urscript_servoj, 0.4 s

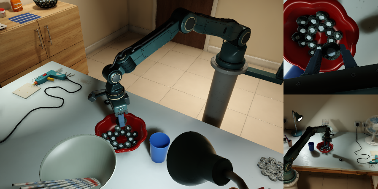R joints 26 65 54 -1 65 12, 554 -270 842, -6 4 -100, -61 -80 0, 43. Camera 1045 124 1472, -67 -40 -63, -52 85 1
servoj([0.4592, 1.1358, 0.9472, -0.0235, 1.1320, 0.2121])
rq_move(154)

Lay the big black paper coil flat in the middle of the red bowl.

servoj([0.4226, 1.3073, 0.7273, -0.0854, 1.2199, 0.3044])
rq_move(163)
